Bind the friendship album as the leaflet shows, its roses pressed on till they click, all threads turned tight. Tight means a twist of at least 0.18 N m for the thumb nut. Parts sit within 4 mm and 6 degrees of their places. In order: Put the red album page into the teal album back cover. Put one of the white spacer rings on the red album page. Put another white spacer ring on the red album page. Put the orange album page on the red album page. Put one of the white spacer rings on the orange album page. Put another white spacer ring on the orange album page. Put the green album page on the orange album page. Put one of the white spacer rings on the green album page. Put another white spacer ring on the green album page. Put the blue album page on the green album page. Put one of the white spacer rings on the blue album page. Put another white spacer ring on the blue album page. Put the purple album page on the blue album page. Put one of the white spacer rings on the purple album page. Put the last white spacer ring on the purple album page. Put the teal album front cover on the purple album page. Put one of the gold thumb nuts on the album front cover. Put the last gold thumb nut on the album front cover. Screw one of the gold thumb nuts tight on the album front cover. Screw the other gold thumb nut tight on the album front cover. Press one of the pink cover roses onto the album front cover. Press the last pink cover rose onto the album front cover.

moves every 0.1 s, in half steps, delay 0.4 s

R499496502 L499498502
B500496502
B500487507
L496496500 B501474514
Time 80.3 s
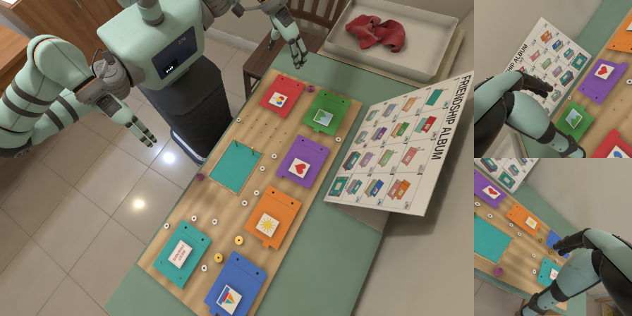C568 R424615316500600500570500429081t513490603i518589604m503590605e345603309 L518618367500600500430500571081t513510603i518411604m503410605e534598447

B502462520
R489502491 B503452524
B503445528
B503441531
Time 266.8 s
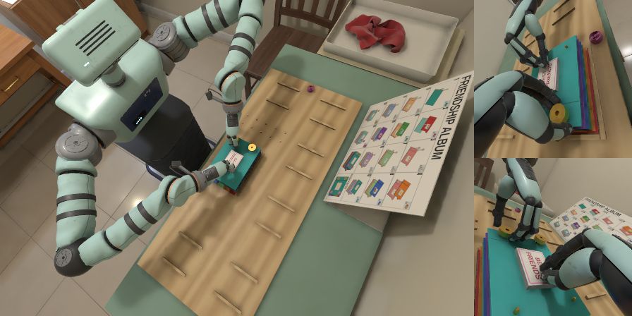C568 R470673309526588540589462525000t512535604i519542605m503540604e379639241 L475674335500600502489498599030t513482604i518440605m504439605e496615427

L500496500502392497500e453432384
L500494500502414497500
L500494500500456496500t500497500i500504500m500505500
Lt500497500i500504500m499500500
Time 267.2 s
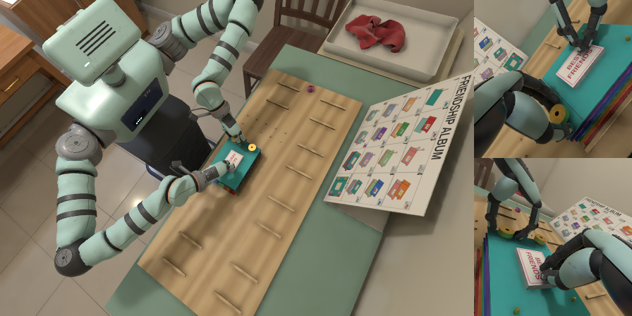C568 R470673309526588540589462525000t512535604i519542605m503540604e379639241 L475674335498600500420498560031t513482604i518438605m504439605e494606413

hold
Lt500499500i499500500m500502499
L499498502500520500500t500493499i499503499m501504499
L499498502502564501500
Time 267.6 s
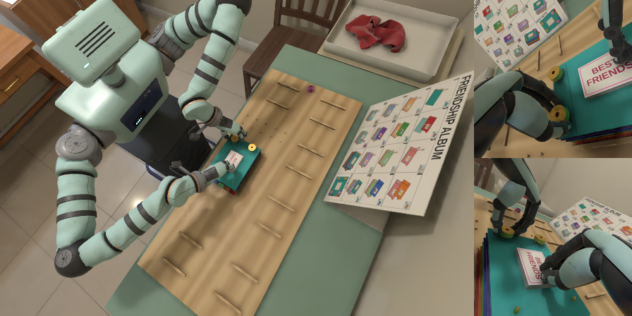C568 R470673309526588541589462525000t512535604i519542605m503541605e379639241 L476674335500600500401500514023t513478604i518443605m504443606e486595395

L498498503500596500500t500492498i500505499
L500498504497606501500t500492498i500505499m500504499
L500498504499606502500t499491497i500506498m500505498
L500498504500606500500t499489497i500506498
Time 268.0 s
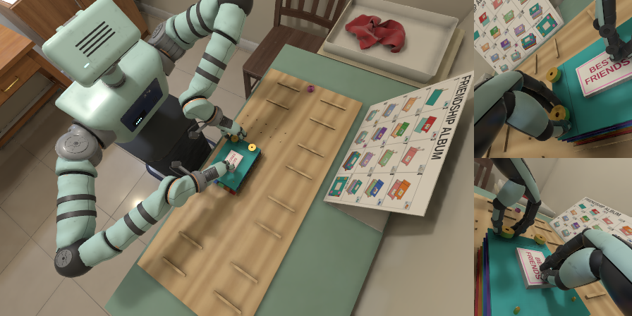C568 R470673309526588541589462525000t512535604i519542605m503541605e379639241 L475674334500600500404500528020t513477604i518444605m503444605e486596397

L500498504500608500500t498488496i500507498m500506498
L501498503497606501500t498488496i499508498
L502498501496602502500e510550515
L502498501499604502500
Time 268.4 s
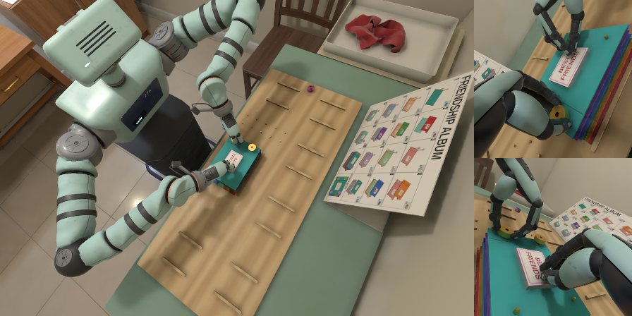C568 R470673309526588540589462525000t512535604i519542605m503540604e379639241 L475674335500600502453498588018t515476604i518445605m503444605e495610418

L502498501499608502500
L503498499498608503500
L500498500501608503500t499493498i500505499m500503499
L498496499500608500500t500499500i500501500m500501500
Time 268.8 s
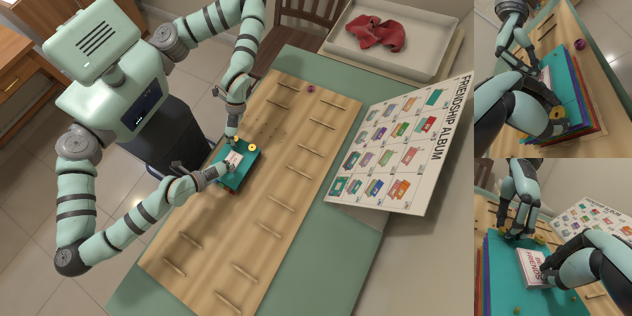C568 R470673309526588540589462525000t512535604i519542605m503540604e379639241 L475674335501600501530498595018t515475604i517445605m503445605e496618428

L499496497499574502500t500501500i500499500m500499500
L498498499502488501500t500501500i500498500m500498500e499496502
L497498501501420498500t498501500i500498500m500497500
L497496501500398500500t499502500i500497500m500496500
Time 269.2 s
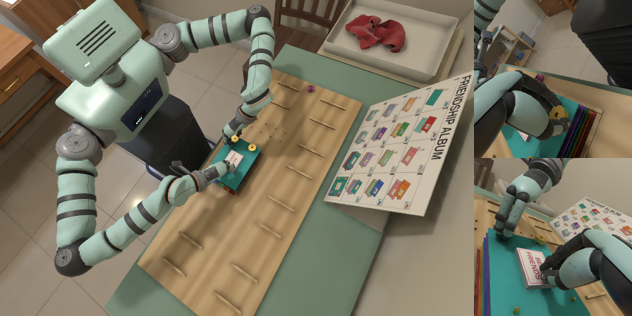C568 R470673309526588540589462525000t512535604i519542605m503540604e379639241 L476674336501600500591499542018t515476604i517445605m503445605e500628418

L497496501500394500500t499503500i500496500m500496500
L498498499498392499500i500497500
L498496499498392499500m500498500
L497496501497396501500t499502500
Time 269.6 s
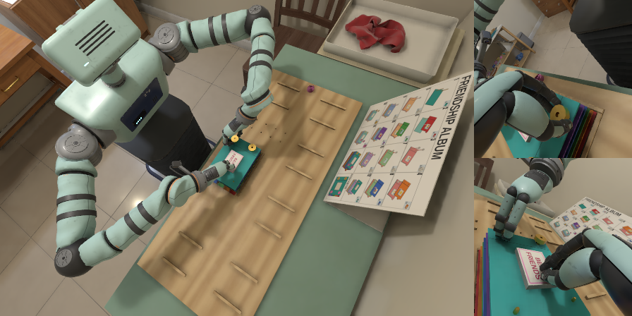C568 R470673309526588540589462525000t512535604i519542605m503540604e379639241 L476674335501600501581499559023t515479604i517443605m503443605e499628417

L496496500497398501500i500499500e493458480
L498496499498396499500
L501496498499392497500t499501500
L499494497499392497500
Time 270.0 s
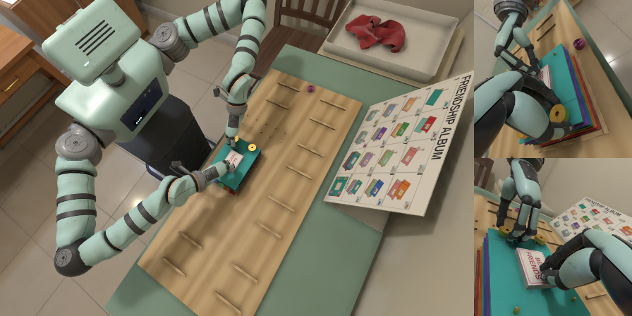C568 R470673309526588541589462525000t512535604i519542605m503540604e379639241 L476675335500600502513498599029t514481604i517440605m503439605e497619428

L499496497499392497500t499497500i500503500m501504500
L501496498501392498500t500496500i500504500m501505500
L500494500502406497500t500496500i500504500m500505500
L500494500502446497500t500496500i500504500m500505500
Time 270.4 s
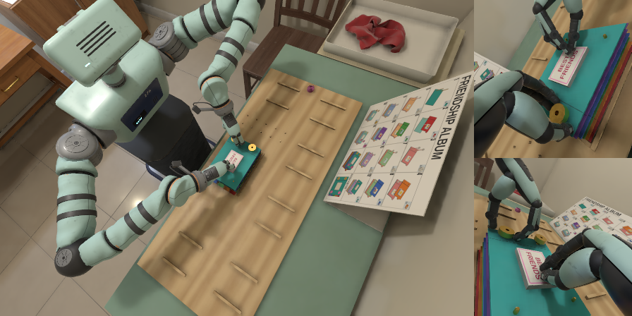C568 R470673309526588540589462525000t512535604i519542605m503540604e379639241 L475674335499600500430499571031t513483604i517439605m503439605e495608414

Lt500497500i500499500m500501500
Lt500497500i500499500
Li500503499m500502499
L499498502500514500500t500491498i500508498m500505498
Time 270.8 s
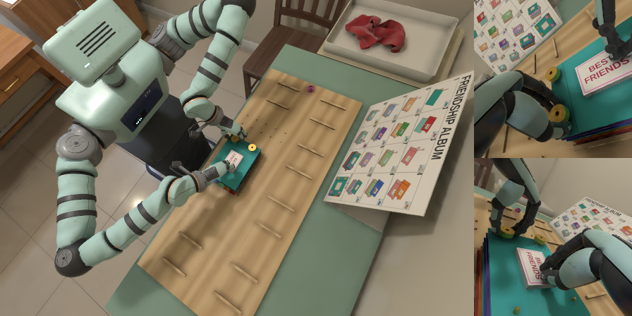C568 R470673309526588541589462525000t512535604i519542605m503540604e379639241 L476674335499600500402499517024t513479604i518442605m503443606e488598398

L499498502500554500500t501486496i500511498m500507498
L499498502500590500500
L500498504500604500500i500507498e541568606
L500498504497608501500t500487496i499507498
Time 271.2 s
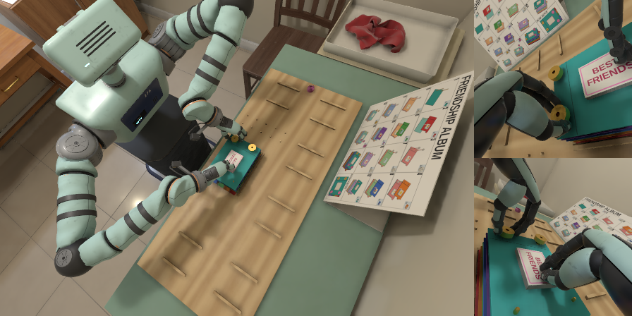C568 R470673309526588541589462525000t512535604i519542605m503540604e379639241 L476674335500600500401500516022t513478604i518443605m503443606e486596395

L498498503497608501500t498487496
L500500504499608502500
L501498503499606502500m501506498
L502498501497602501500
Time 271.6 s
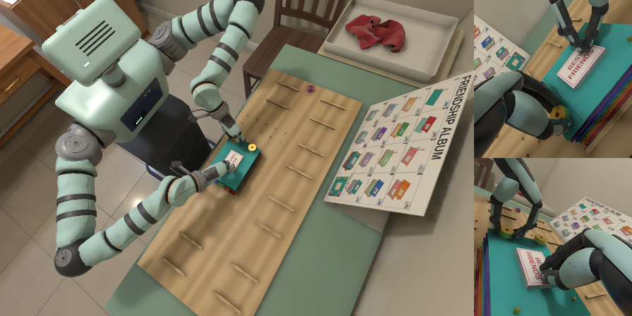C568 R470673309526588541589462525000t512535604i519542605m503540604e379639241 L475674335500600501433499574018t515476604i518446605m503445605e494607411

L502498501497604501500
L502498501499606502500
L502498501501606503500
L500498500501608503500t498491497i500505498m500504498
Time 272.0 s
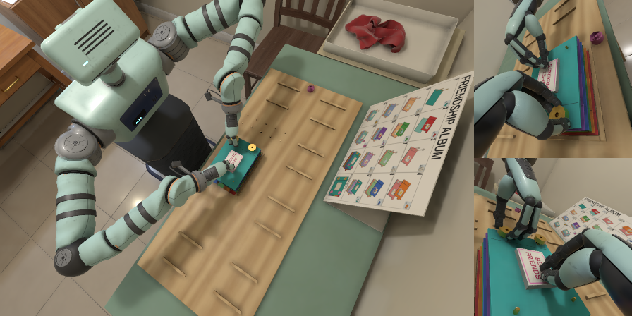C568 R470673309526588541589462525000t512535604i519542605m503540604e379639242 L475674335501600502508498600018t515475604i517445605m503445605e496616427

L498498499499608502500t499497500i500502500m500501500
L498498499499588502500t500501500i500499500m500499500e503514426
L498498499500508500500t500501500i500498500m500498500
L498498499503430499500t500501500i500498500m500497500
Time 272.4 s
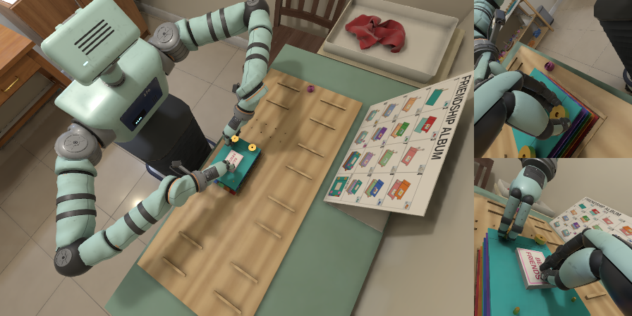C568 R470673309526588540589462525000t512535604i519542605m503540604e379639242 L476674336501600501577499563018t515476604i517445605m504445605e499625422

L497496501500400500500t499501500i500497500m500497500
L497496501498394499500t499504500i500495500m500495500e488464569
L498496499498392499500t499505500
L498496499499394502500t499504500
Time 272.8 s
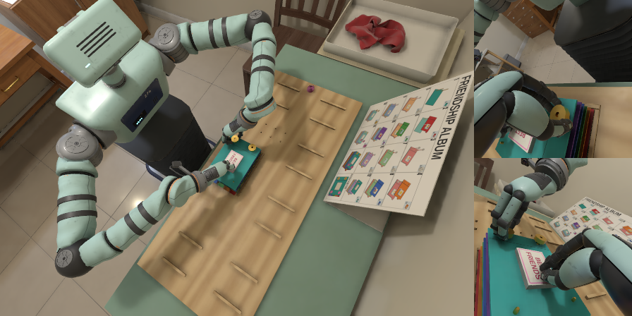C568 R470673309526588541589462525000t512535604i519542605m503540604e379639241 L476675335500600500593499538022t515478604i518444605m503443605e500629412

L497498501499396502500t499502500m500499500
L497498501500396500500t499500500
L498496499498396499500
L499496497499394497500
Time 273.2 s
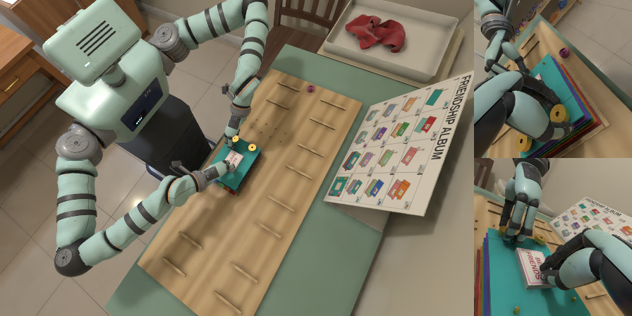C568 R470673309526588540589462525000t512535604i519542605m503540604e379639241 L476675335501600501536499593031t514482604i518439605m503438605e497621426

L499496497499392497500
L499494497499392497500t500497500i500502500m500503500e475438391
L499496497501392498500t500495500i500504500m500505500
L501496498502398497500t500495500m500505500
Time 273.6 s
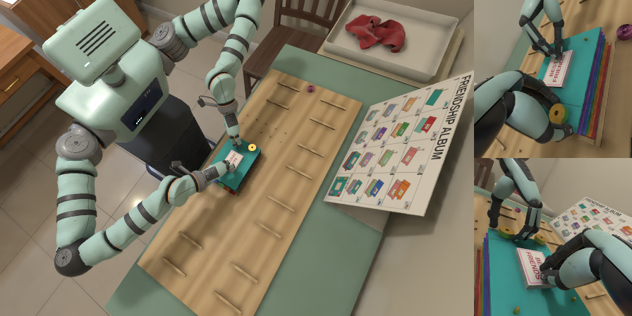C568 R470673309526588540589462525000t512535604i519542605m503540604e379639241 L475675335499600501459499591032t513483604i518438605m503438605e495612424

L502494501501438494500t500495500i500504500m500505500
L501494503502478497500t500496500i500504500m500501500
Lt500501500i500504500
Lt500498499i500501500m500502499
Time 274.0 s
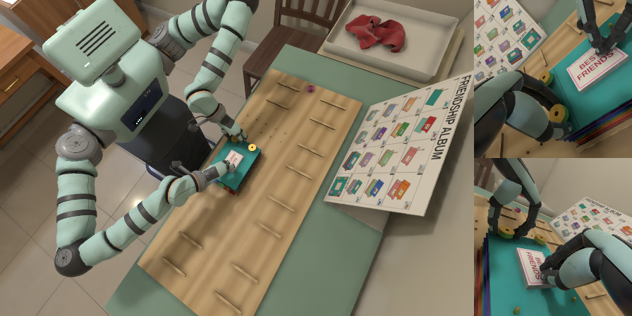C568 R470673309526588541589462525000t512535604i519542605m503540604e379639241 L476675335498600500403498523025t513479605i518441605m503442606e487597398

L499498502501508498500t500492498i500503499m500504499
L497498501500546500500
L497498501499588502500t500491498i500504499
L500498504499604502500t501491498i499505499m500504499
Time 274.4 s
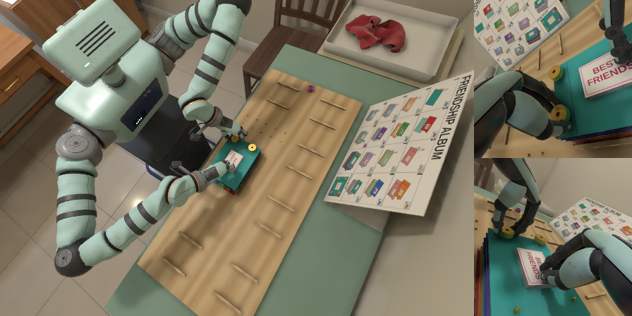C568 R470673309526588541589462525000t512535604i519542605m503540604e379639241 L476674335500600500401500514023t513479605i518444605m503443606e485595395

L500498504498606499500t501490497i499506498m501505498
L499498502498606499500t500488497i499507498
L499498502499606502500t499487496i500509498m501505498
L499498502501606503500t499485496i500509498
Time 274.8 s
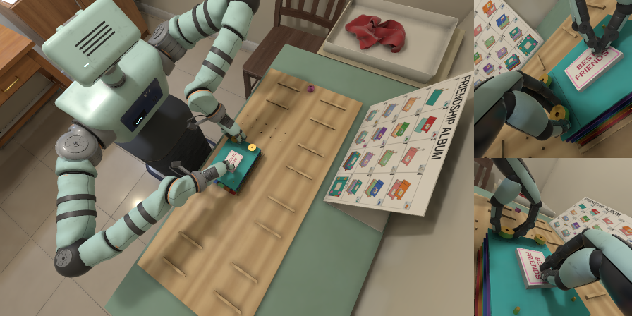C568 R470673309526588541589462525000t512535604i519542605m503540604e379639241 L475674335499600501417499556020t513477604i518444605m503444605e491601405

L501498503499604502500m500506498e507542527
L502498501496602502500t499486496
L500498500498604503500i499509497
L500498500501608503500
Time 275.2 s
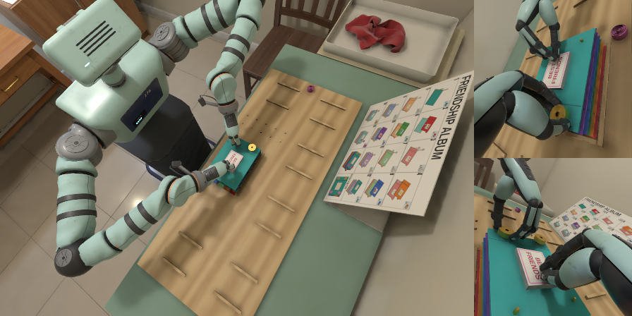C568 R470673309526588540589462525000t512535604i519542605m503540604e379639241 L475674335501600502484498599019t514476604i518444605m503444605e496613425

L498498499501608503500t499489497i499507498m501505499
L498498499501608503500t499496499i500503500m500502500
L498498499501598503500t499500500i500499500m500499500
L498498496500524500500t499502500i501498500m500498500
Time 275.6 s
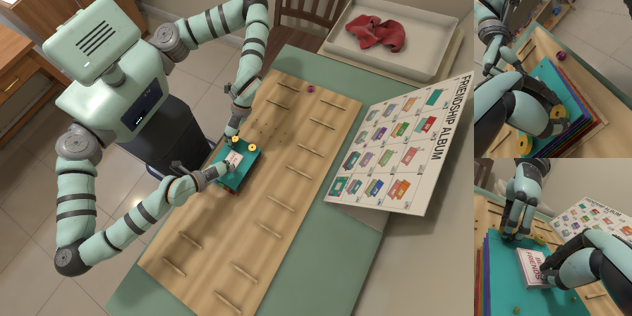C568 R470673309526588540589462525000t512535604i519542605m503540604e379639241 L476674336501600500560499580019t514475604i518444605m503444605e498623426

L498498496501440498500t498502500i500497500m500498500e499490538
L498496499502402501500t498502500i500497500m500497500
L500496500500394500500t499504500i500496500m500496500
L499496502500392500500t499505500
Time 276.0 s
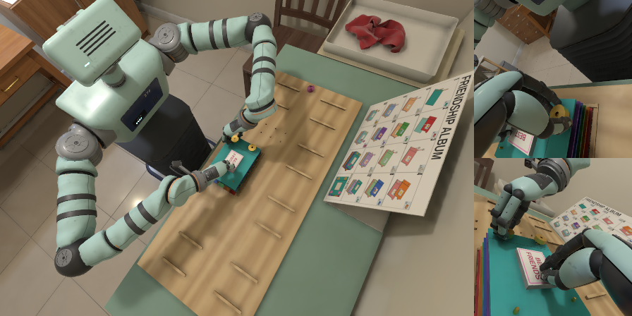C568 R470673309526588541589462525000t512535604i519542605m503540604e379639241 L476675335500600500597500523020t516477605i518443605m503444605e500630411

L499496502499394502500t499504500
L496496502499396502500t499502500
L495496501500396500500t499501500m501499500
L497496501498396499500
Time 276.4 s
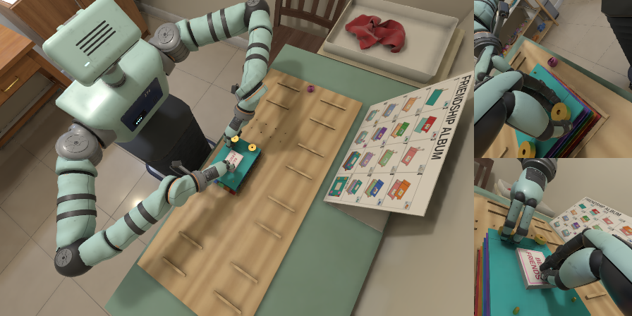C568 R470673309526588540589462525000t512535604i519542605m503540604e379639241 L476675335501600501558498582028t514480605i518439605m503440605e499626423

L498496499498394499500e499464442
L498496499498392499500
L498496499499390497500t500498500i499501500m500502500e481440395
L497498501501392498500t500495500i499504500m500506500
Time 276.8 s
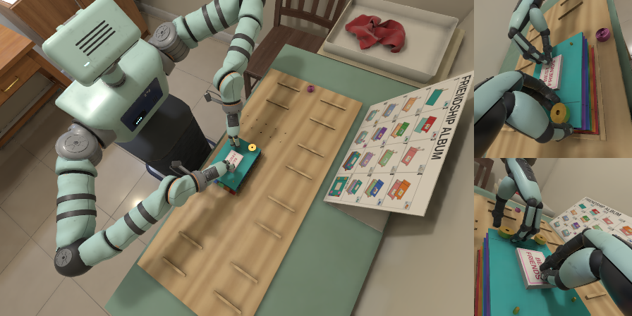C568 R470673309526588541589462525000t512535604i519542605m503540604e379639241 L476675335499600502482498598032t513483605i518438605m503438605e496616427

L500496500502394497500
L500494500502428497500t499495500i500504500m500506500
L499494502502472497500t499496500i500504500m500506500
Lt500495500i500505500m500501500
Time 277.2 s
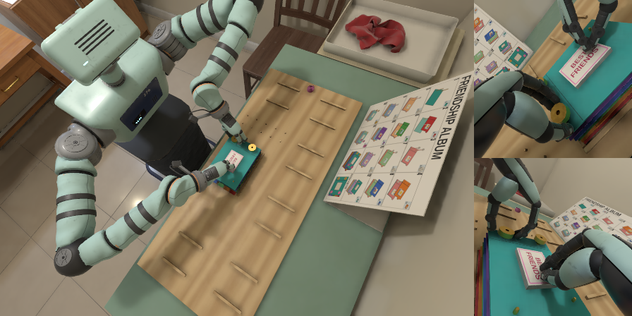C568 R470673309526588541589462525000t512535604i519542605m503540604e379639242 L476675335498600500416499554031t513482605i518439605m504439605e494606411

Lt500497499i500502500m500502499
L499498502501502498500t501491497i500505498m500502498
L499498502500536500500t501485495i500509497m500505498
L500498500499580502500t501482494i500511497m500506498
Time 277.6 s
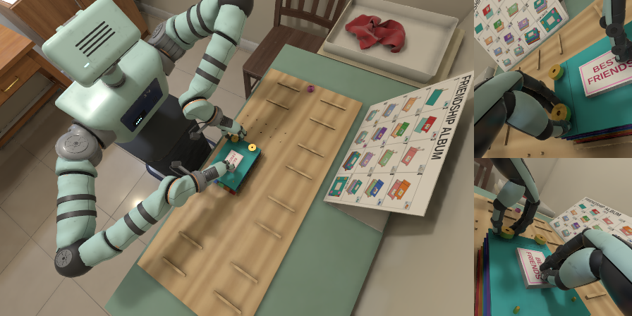C568 R470673309526588541589462525000t512535604i519542605m503541604e379639241 L476674335500600500401500514022t513478605i517442605m504445606e487596396

L502498501500602500500i500512497m500506498
L502498501500606500500t501480493i499514496m500507497
L500498500499606502500t501477492i499515495m501507497
L499498502499608502500t501475490i499517494m501508497
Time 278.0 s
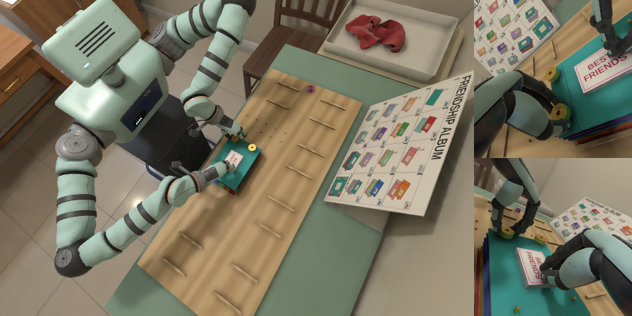C568 R470673309526588541589462525000t512535604i519542605m503541605e379639241 L476675335499600500406499534019t513476604i518443605m503445605e488598399

L499498502499606502500
L500498500499604502500
L501498498499604502500
L499498497498604503500
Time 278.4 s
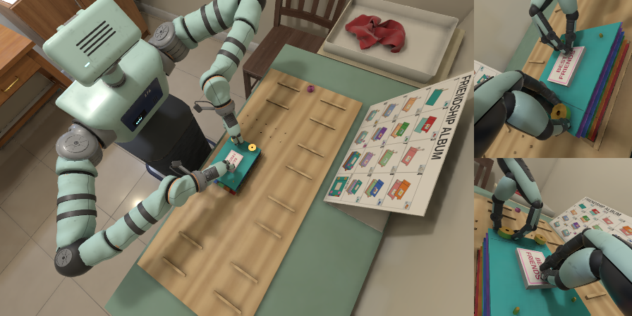C568 R470673309526588540589462525000t512535604i519542605m503540604e379639241 L476675335500600502460498592018t514476604i518443605m503447605e496612421

L497498498498606503500
L497496498501608503500e514538434
L497496498501608503500t497476490
L494496499501606503500
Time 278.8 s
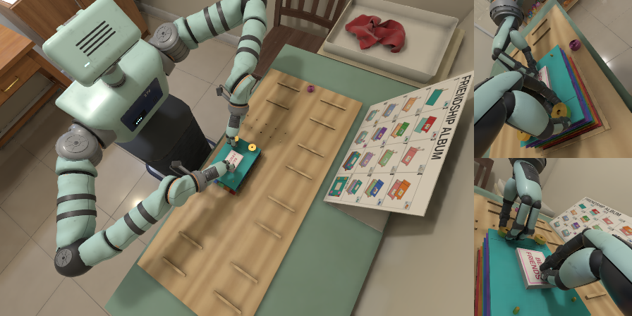C568 R470673309526588540589462525000t512535604i519542605m503540604e379639241 L476675335501600501538498592017t516475604i518443605m503447605e497620428

L494496499502576501500
L496496500500532500500
L495496501500508500500t496476490
hold
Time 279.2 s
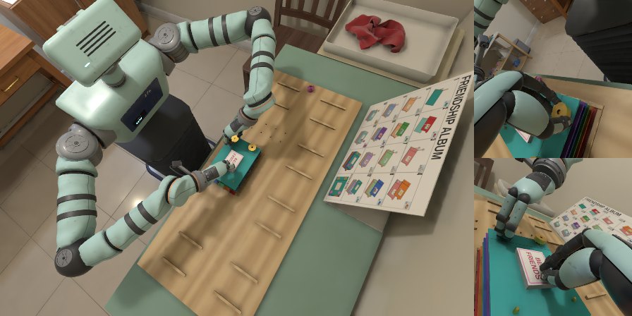C568 R470673309526588540589462525000t512535604i519542605m503540604e379639241 L476675335500600500594500535017t516475604i518443605m503447605e500628415

Lt497479492i499516494m501506497
Lt497490497i499507498m500503499
L497494501t500501500i500499500m500499500
L497496501502468501500e501492523
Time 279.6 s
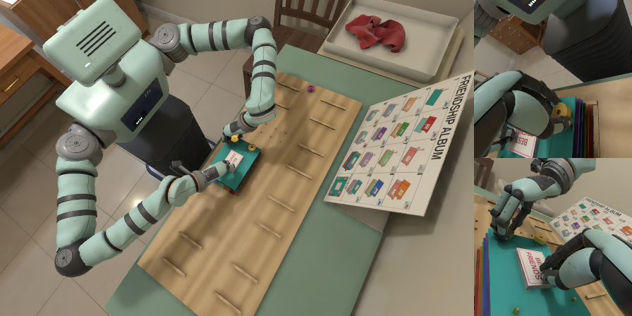C568 R470673309526588540589462525000t512535604i519542605m503540604e379639241 L476675335500600499599500512017t517475604i518443605m503447605e500630407

L497498501503422499500t500501500i500498500m500498500
L499498502501400498500t500501500i500498500m500497500
L501498503498394499500t500502500i500496500m500496500
L501496503497392501500t499505500i500496500m500494500
L499496502497392501500t497505500i500498500e482448543
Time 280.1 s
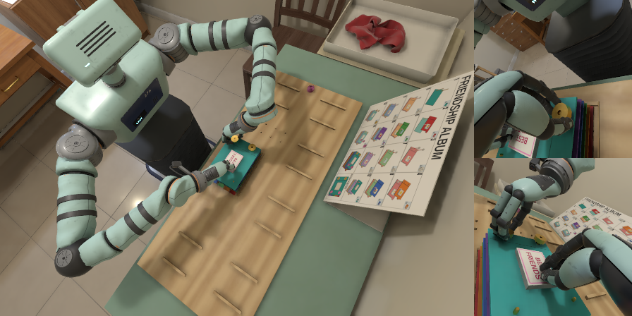C568 R470673309526588541589462525000t512535604i519542605m503540604e379639241 L476675335500600500598500522021t517478604i518442605m503446605e500629410

L496496502497396501500t497503500m501496500
L496496502500398500500
L496498502500396500500
L497496501498394499500
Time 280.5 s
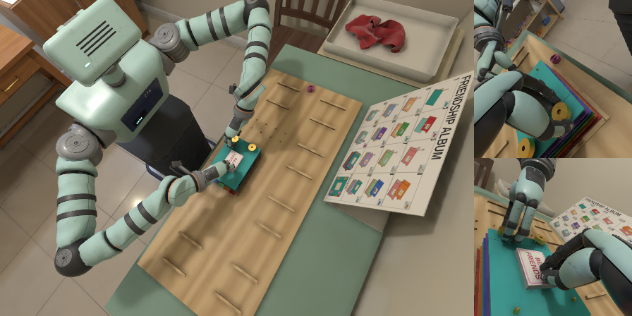C568 R470673309526588540589462525000t512535604i519542605m503540604e379639241 L476675335501600501552499585027t516480604i518439605m503442605e498623425

L500496500498392499500
L498496499499392497500t499499500
L498496499500392496500t499494500i500505500m500505500e469434385
L498496499502392497500
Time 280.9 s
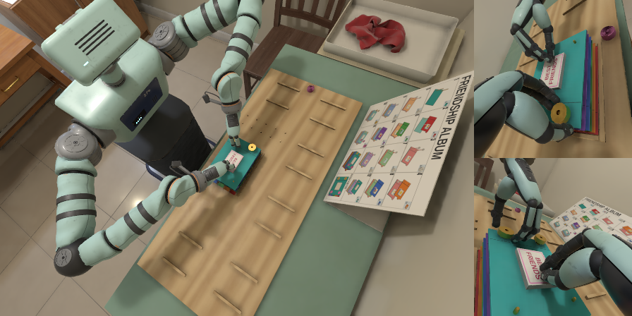C568 R470673309526588541589462525000t512535604i519542605m503540604e379639241 L476675336499600502476498597033t513483604i518438605m504438605e495613426

L499494502502420497500t500495500i500505500
L499494502500464496500t500496500i500505500m500505500
Lt500501500i500505500m500505500
Li499500500
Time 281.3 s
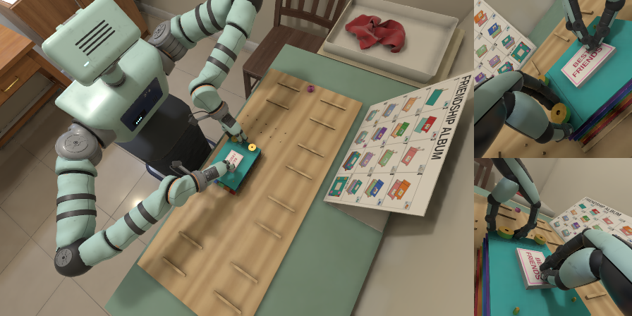C568 R470673309526588540589462525000t512535604i519542605m503540604e379639241 L476675335499600500412499548031t513482604i518439605m504439605e492602406

Li500499500
Lt501487497i499507498m500502499
Lt502478494i500514496m500505498
L499498502500522500500t502483496i500511497m500504498
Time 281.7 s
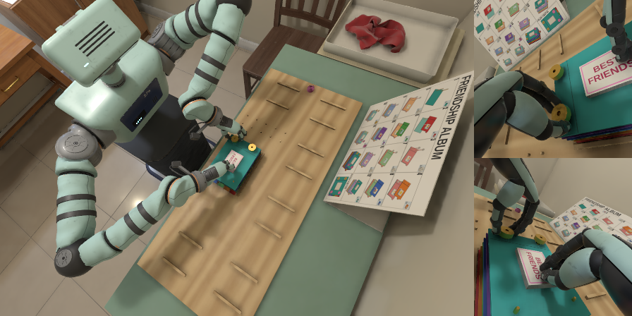C568 R470673309526588541589462525000t512535604i519542605m503541604e379639241 L476674335500600500401500514021t512478605i518444606m504445605e486595395

L500498500500558500500t502483494i499512496m500506497
L502498501499578502500t502482494i499513496
L502498501499584502500t500479493i499515495
L500498500500584500500t499477491i500517494m500505498
L498498499500584500500t498474490i500519493m500506498
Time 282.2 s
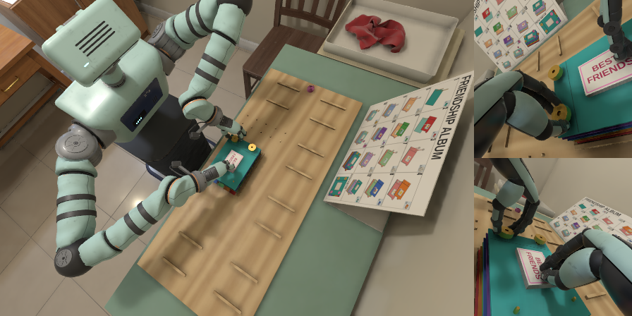C568 R470673309526588541589462525000t512535604i519542605m503541605e379639241 L476674335500600500402500521018t512477604i518445605m504447605e487596397

L498498499499584502500
L498498499499584502500t497475490m501505498
L498498499497562501500t496475490
L498498499497528501500
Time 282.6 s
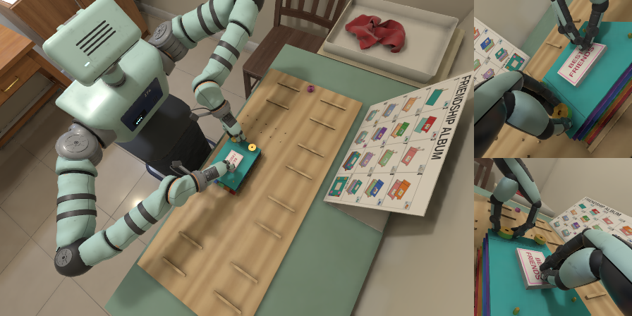C568 R470673309526588540589462525000t512535604i519542605m503540604e379639241 L476675335500600501439499579017t516476604i517445605m503449604e495610419

hold
hold
L497498501501508498500
L497498501503540499500t495474490
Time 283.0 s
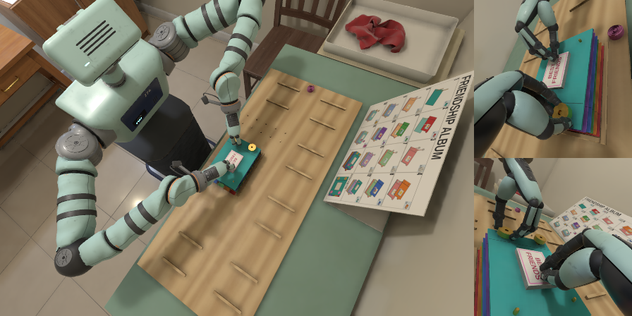C568 R470673309526588540589462525000t512535604i519542605m503540604e379639241 L476675335500600500483500599017t516476604i518445605m503449604e496614427

L497498501502568501500
L497498501499550502500t494475490
L497498501498520499500
hold
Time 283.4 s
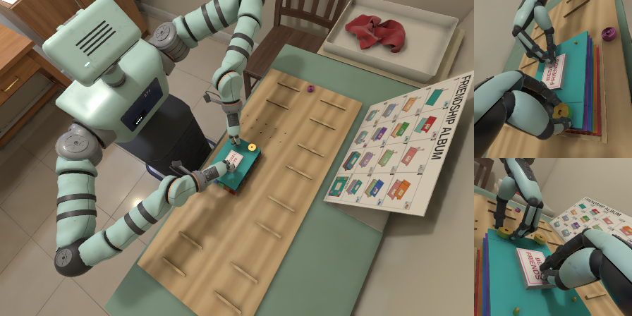C568 R470673309526588540589462525000t512535604i519542605m503540604e379639241 L476675335500600500488500599017t516476604i518445605m503449604e496615428

hold
L497498501502540501500
L496498500500572500500
L496498500497552501500t494475490
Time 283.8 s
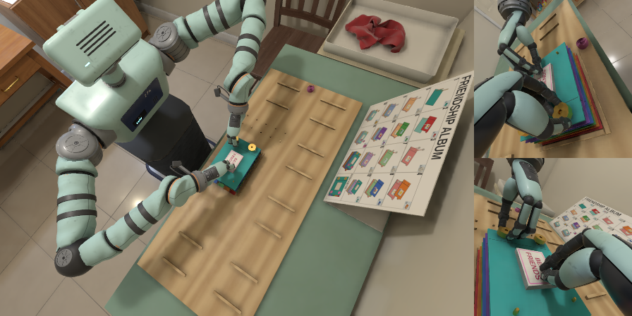C568 R470673309526588540589462525000t512535604i519542605m503540604e379639241 L476675335500600500521500598017t515476604i518444606m503449604e496618428

L495498501500520500500t498477491i499522492m501503499
Rm500501501 Lt504478492i499524491m500503500
Lt511485495i499520493m500504499
Lt510491497m500506498
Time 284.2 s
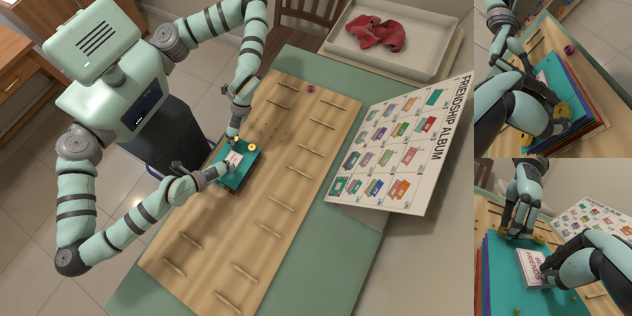C568 R470673309526588541589462525000t512535604i519542605m503540604e379639241 L477674335500600500546500589015t512475604i518443606m503450604e497621426

Lm500507497
L501500510t508500500i499510496m500503498
L501498510500494500500t505514505i500498499m500494500
L501500510501466498500t505525506i500490500m500488501e493476512
